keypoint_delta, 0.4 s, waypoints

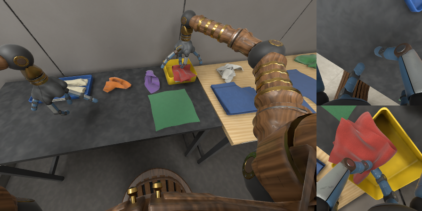R 168 543 735, 2 100 -9, -18 10 98, 1, tips 0 -3 175, 140 0 161, 1 17 175, -138 0 161. L -468 518 366, 0 100 0, -17 0 99, 40, tips 0 30 179, 146 0 157, 0 -30 179, -146 0 158. Base. Head -10 54. Camera 647, 0 81 58, 100 0 0

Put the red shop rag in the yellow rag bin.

R497506515499501504501500495t500509494i500500500m499493497r498500499 L499500501500501504502500495t500500500i500500500r499500500 B500500500
